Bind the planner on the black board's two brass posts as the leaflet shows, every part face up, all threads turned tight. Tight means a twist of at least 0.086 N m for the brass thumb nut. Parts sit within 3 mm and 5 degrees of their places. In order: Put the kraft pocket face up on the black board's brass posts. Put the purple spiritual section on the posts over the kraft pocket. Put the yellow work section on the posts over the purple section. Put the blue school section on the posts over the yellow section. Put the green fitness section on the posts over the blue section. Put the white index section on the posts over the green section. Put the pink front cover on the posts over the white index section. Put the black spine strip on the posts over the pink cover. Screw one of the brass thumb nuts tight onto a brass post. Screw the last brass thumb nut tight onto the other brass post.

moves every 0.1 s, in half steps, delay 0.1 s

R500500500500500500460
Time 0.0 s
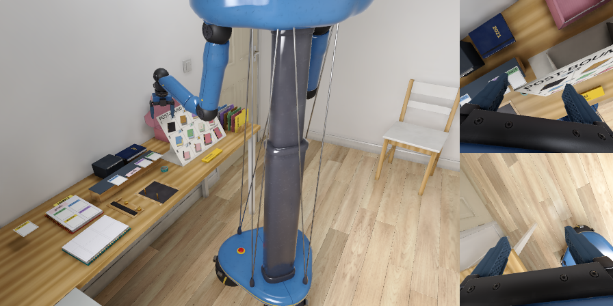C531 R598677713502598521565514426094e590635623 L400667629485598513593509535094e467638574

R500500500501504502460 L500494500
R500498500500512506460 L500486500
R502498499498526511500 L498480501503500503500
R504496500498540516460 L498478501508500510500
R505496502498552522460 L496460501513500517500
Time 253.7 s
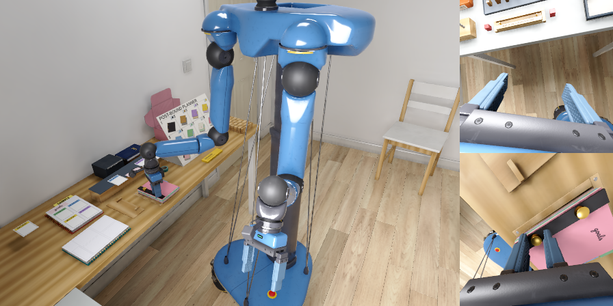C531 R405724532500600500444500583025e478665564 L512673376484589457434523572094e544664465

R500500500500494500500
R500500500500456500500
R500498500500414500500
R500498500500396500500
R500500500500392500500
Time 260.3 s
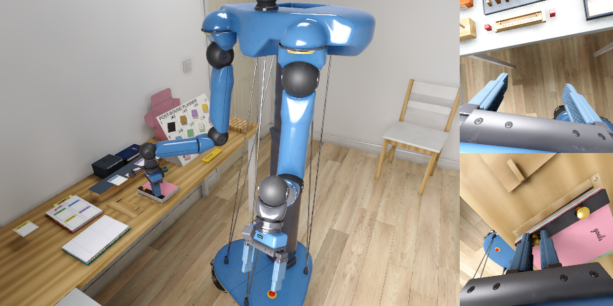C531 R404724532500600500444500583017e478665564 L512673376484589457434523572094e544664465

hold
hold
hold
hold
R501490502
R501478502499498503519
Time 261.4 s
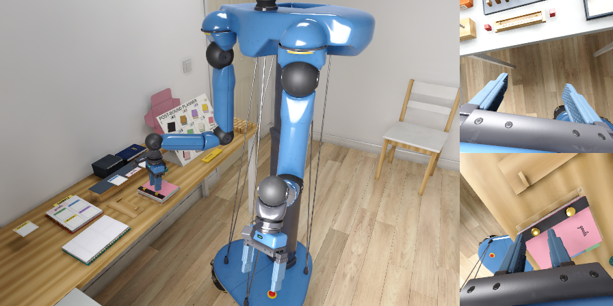C531 R404711532484599495437493577044e484666566 L512673376484589457434523572094e544664465

R503444501490476542500
R503446501490478542500
R500452500491480538500
R500464500494484528500
R500478500496490519500
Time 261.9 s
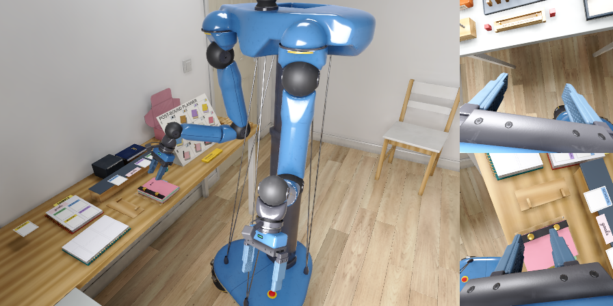C531 R405697533452585480428474564045e504663575 L512673376484589457434523572094e544664465

R500490500497494510500
R500496500499498503500
R500500500
hold
hold
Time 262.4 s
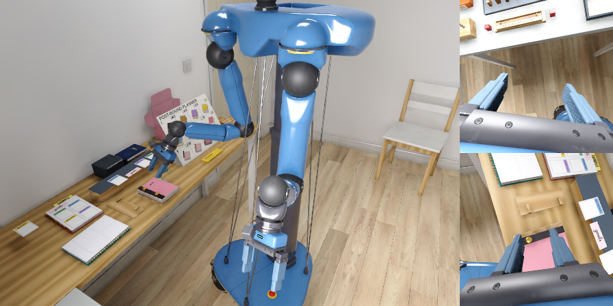C531 R405695533447582477427471562045e508662577 L512673376484589457434523572094e544664465

hold
hold
hold
hold
hold
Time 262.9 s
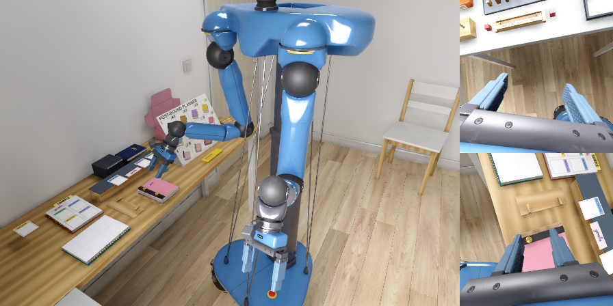C531 R405695533447582477427471562045e508662577 L512673376484589457434523572094e544664465

hold
hold
hold
hold
hold
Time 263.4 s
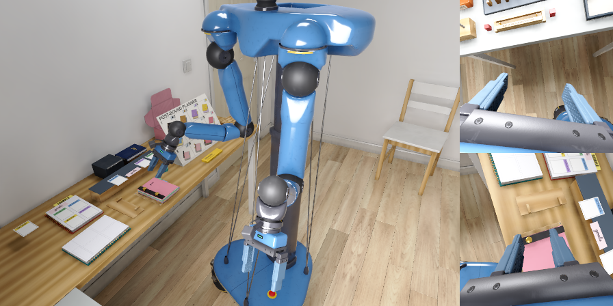C531 R405695533447582477427471562045e508662577 L512673376484589457434523572094e544664465

done
